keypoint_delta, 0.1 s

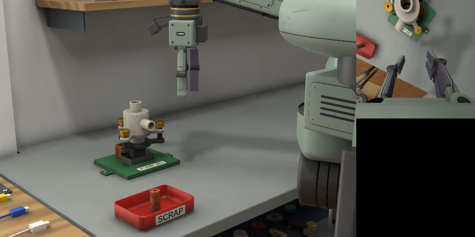R 13 255 1182, -1 100 0, 25 0 97, 52. Camera 444, 0 27 96, 100 1 0

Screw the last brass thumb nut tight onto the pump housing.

R529490489491500461511500538
